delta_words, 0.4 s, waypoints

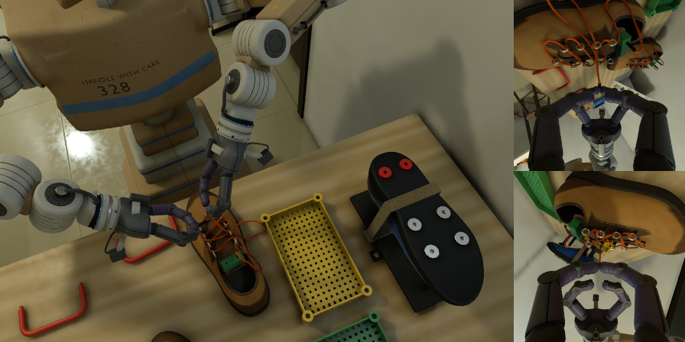R -144 641 235, 80 59 6, -42 50 76, 0, tips 0 -9 130, 0 8 131. L -126 621 258, -37 67 -64, 42 -50 -76, 13, tips 0 15 130, 0 -15 130. Base. Camera 794, -5 88 48, 100 5 0

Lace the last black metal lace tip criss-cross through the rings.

R up 1 tipleft 1t500505497i500491494 L down 3 near 2 tipaway 0 open 1t500500500i500500500 B500499500
